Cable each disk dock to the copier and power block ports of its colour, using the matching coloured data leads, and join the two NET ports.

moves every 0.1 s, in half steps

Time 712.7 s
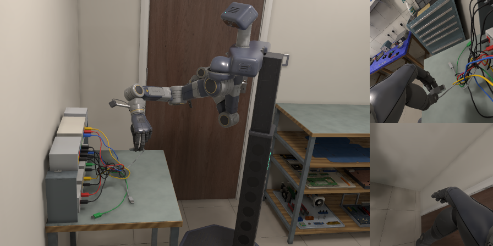C522 R506683780500600500404500529096t515488623i521606624m504606625r487607622l472604602e574686742 L462676606498600496457503590009t515465624i525442625m507440625r490457556l478458551e500643692

L490486526500534500500
L491488520500534500500
L492490516500522500500
L495492513500508500500
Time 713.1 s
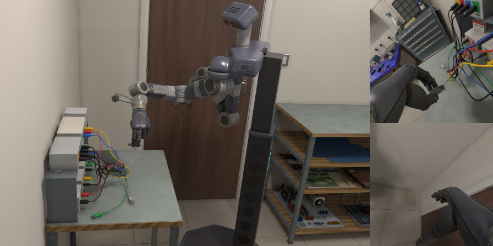C522 R507683780500600500404500529096t515488623i521606624m504606625r487607622l472604602e575686742 L460674611497600496476503597009t515465624i525442625m507440625r490457556l478458551e506643696

L498494506500502500500
hold
L503500499
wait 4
L501500498
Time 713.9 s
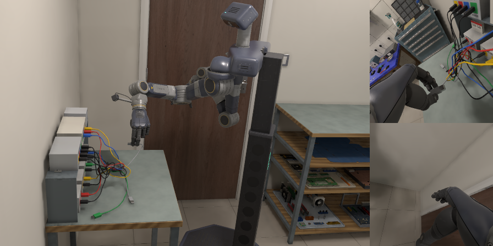C522 R506683780500600500404500529096t515488623i521606624m504606625r487607622l472604602e575686742 L460674611497600496476503597009t515465624i525442625m507440625r490457556l478458551e506643696

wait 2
L503500499t504477491
hold
L499496504
L490488511
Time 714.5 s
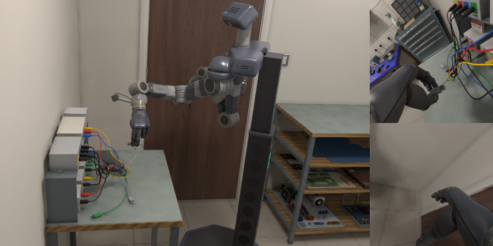C522 R506683780500600500404500529096t515488623i521606624m504606625r487607622l472604602e575686742 L459674612497600496476503597009t515465624i525442625m507440625r490457556l478458551e506643696

L477480521
L468472529
L463470531e487472506
L460470532
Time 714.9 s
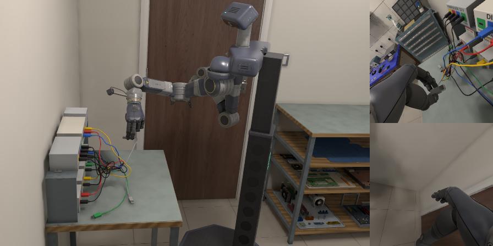C522 R506683780500600500404500529096t515488623i521606624m504606625r487607622l472604602e575686742 L452668617497600496476504597009t515465624i525442625m507440625r490457556l478458551e504639697

L456470533
L453472530
L451478523
L450484516e471472487
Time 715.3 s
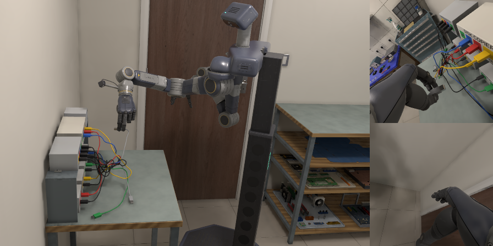C522 R506683780500600500404500529096t515488623i521606624m504606625r487607622l472604602e575686742 L441663624497600496476504597009t515465624i525442625m507440625r490457556l478458551e499634695

L456490509
L466496505
L480498501
hold
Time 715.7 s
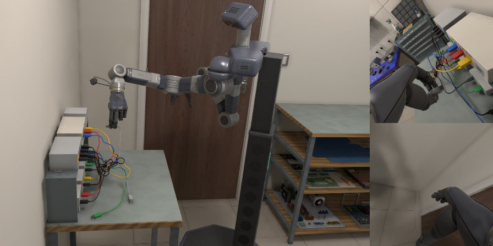C522 R506683780500600500404500529096t515488623i521606624m504606625r487607622l472604602e575686742 L433662626498600496476504597009t515465624i525442625m507440625r490457556l478458551e495631693

hold
L502498501
hold
hold
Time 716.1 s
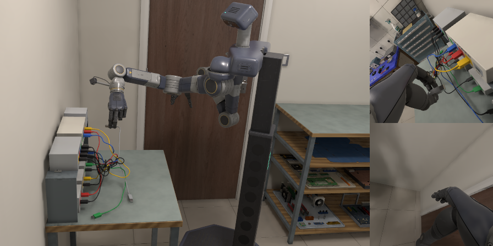C522 R507683780500600500404500529096t515488623i521606624m504606625r487607622l472604602e575686742 L433661626497600496476503597009t515465624i525442625m507440625r490457556l478458551e494631693

L503498499
Lt505476490i496513494m498512494
L491498497t505474490i496514495m498513494
L476498495502498501500
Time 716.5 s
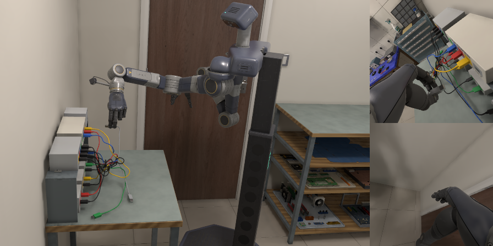C522 R507683780500600500404500529096t515488623i521606624m504606625r487607622l472604602e575686742 L432661625497600496476503597009t515465624i523441625m506440625r490457556l478458551e494630692

L462498494t505474489
L454498492500498500500i498515494
L452498491500496500500
L454498492
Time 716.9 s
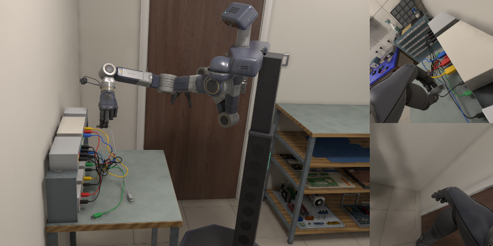C522 R506683780500600500404500529096t515488623i521606624m504606625r487607622l472604602e575686742 L422661624498600496474503596009t516465624i524441626m506440625r490457556l478458551e487627685

L462498494
L474498497
L486496497t503475490
hold
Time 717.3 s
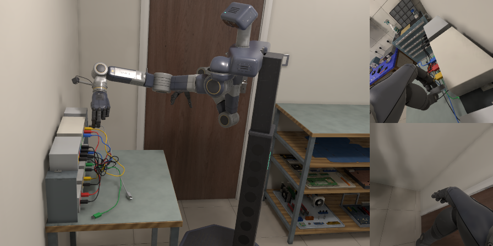C522 R506683780500600500404500529096t515488623i521606624m504606625r487607622l472604602e575686742 L415661623498600496474503596009t516465624i524441626m506440625r490457556l478458551e482625679

L502498501
hold
L503500499500498500500
hold
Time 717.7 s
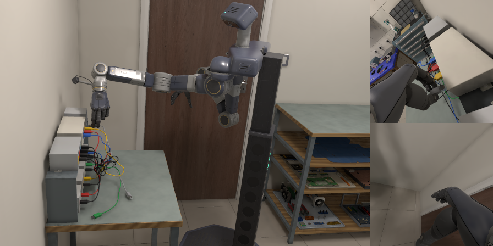C522 R507683780500600500404500529096t515488623i521606624m504606625r487607622l472604602e575686742 L415661623497600496473503596009t515465624i524442625m506440625r490457556l478458551e482625679

L501498498
L492498499e491488490
L486498497500502500500
L488498498
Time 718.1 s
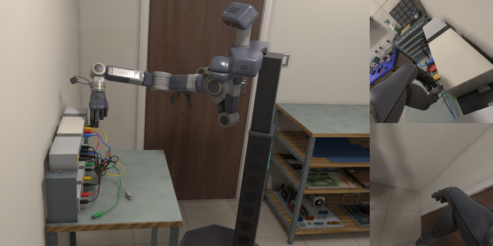C522 R506683780500600500404500529096t515488623i521606624m504606625r487607622l472604602e575686742 L413661623498600496473503596009t515465624i524442625m506440625r490457556l478458551e481623678

L492498499
L496500499
L498500499
L496498499
